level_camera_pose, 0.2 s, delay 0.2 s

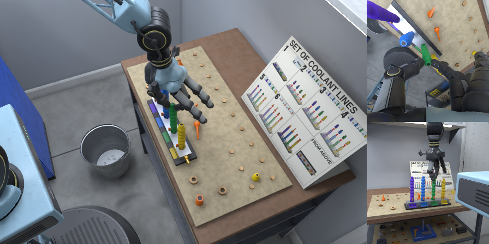R -35 752 571, 13 99 -5, 91 -13 -38, 13, tips 0 -20 176, 30 113 166, 0 16 178, -30 114 166. Base. Camera 957, 0 83 56, 100 0 0
R491688393513599495591487462013t500500500i500500500m500500500r500500500 B500500500

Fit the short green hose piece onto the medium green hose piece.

R491687393513599495591486462017t500497500i500502498m500502500r500502499
